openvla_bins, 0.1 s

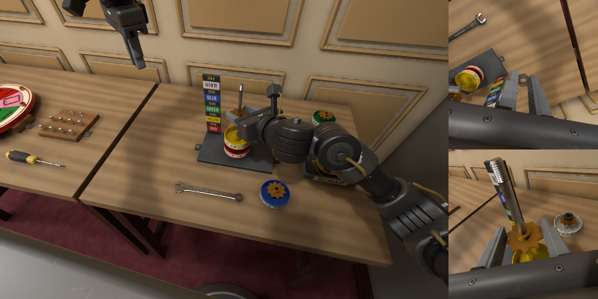R 42 -103 585, -46 -41 79, 87 -37 31, 51. L -207 -211 501, 0 64 77, -62 -60 50, 16. Base. Head 15 50. Camera 567, 0 -64 -77

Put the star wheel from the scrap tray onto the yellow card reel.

128 136 138 128 128 128 112 128 128 128 128 128 128 0 128 128 128 128 128
